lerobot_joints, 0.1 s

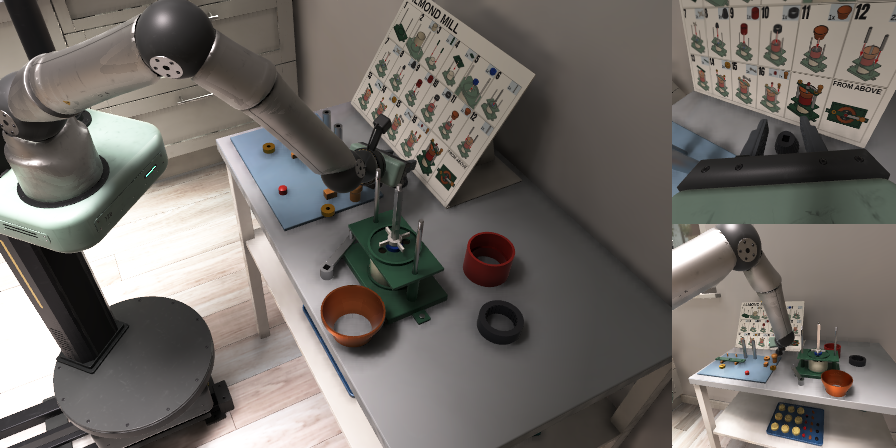R joints 5 56 26 100 91 35 28, 604 320 59, 24 85 -47, 96 -27 0, 45. Torso joints 492. Camera 821 -591 806, -26 66 -71, 93 36 -1
{"j1.pos": 4.9, "j2.pos": 56.1, "j3.pos": 25.8, "j4.pos": 99.5, "j5.pos": 91.2, "j6.pos": 34.8, "j7.pos": 28.4, "grip.pos": 41, "t1.pos": 491.6}

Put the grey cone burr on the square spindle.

{"j1.pos": 5.0, "j2.pos": 58.2, "j3.pos": 26.0, "j4.pos": 99.2, "j5.pos": 93.2, "j6.pos": 34.6, "j7.pos": 25.5, "grip.pos": 41, "t1.pos": 491.6}
